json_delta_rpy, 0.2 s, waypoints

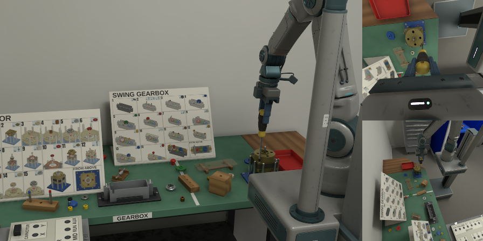R 413 77 266, -1 5 -100, -100 1 1, 31. Base. Camera -1018 715 846, 91 -21 -36, -22 -97 2

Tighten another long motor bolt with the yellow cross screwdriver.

{"arm": {"position": {"x": -0.1, "y": 0.2, "z": 3.9}, "rotation": {"roll": -0.1, "pitch": 0.0, "yaw": -0.1}, "grip": 0.20}}
